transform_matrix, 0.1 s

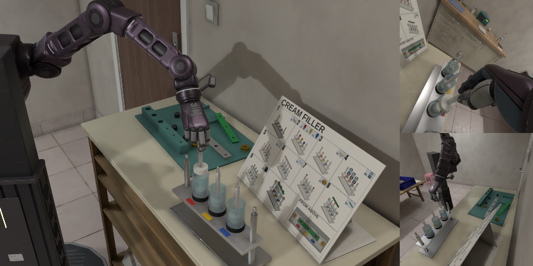R -295 -622 258, 0 0 -100, -97 -25 0, 4, tips 13 31 104, 20 45 106, 5 50 106, -8 35 49, -18 34 45. Base. Camera -1225 -563 862, 85 -5 -52, -7 -100 -1
matrix: 0.254 -0.967 0.004 -0.295 -0.967 -0.254 -0.003 -0.622 0.004 -0.003 -1.000 0.258; gripper: 0.004; thumb: 0.013 0.031 0.104; index: 0.020 0.045 0.106; middle: 0.005 0.050 0.106; ring: -0.008 0.035 0.049; little: -0.018 0.034 0.045
base: 0.000 0.000 0.000

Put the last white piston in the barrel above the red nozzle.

matrix: 0.254 -0.967 0.004 -0.295 -0.967 -0.255 -0.002 -0.622 0.003 -0.003 -1.000 0.255; gripper: 0.000; thumb: 0.013 0.038 0.102; index: 0.019 0.043 0.104; middle: 0.005 0.045 0.104
